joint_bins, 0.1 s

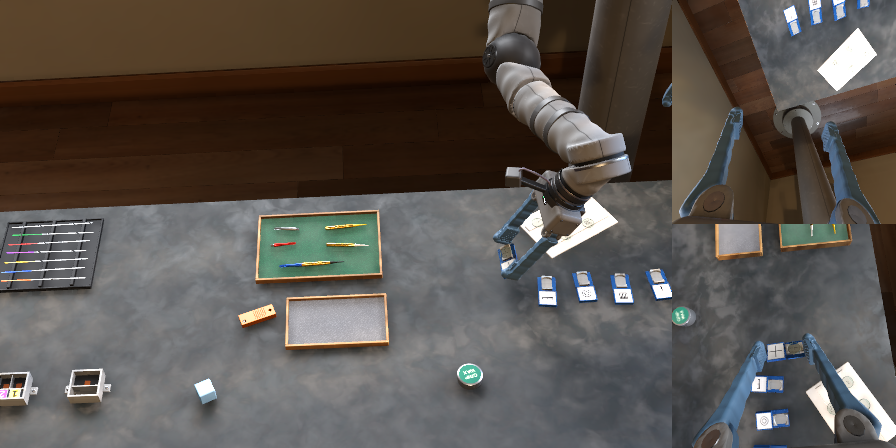R joints 52 7 -29 62 117 150 31, 659 -281 61, 3 -47 -88, -99 -15 4, 59. L joints 92 23 -82 100 136 -122 97, 490 40 236, 0 0 -100, -38 -92 0, 124. Camera 1734 -422 1382, -65 -9 -76, -7 100 -6

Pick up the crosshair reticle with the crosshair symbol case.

127 130 136 132 138 137 119 111 128 128 128 128 128 128 128 255
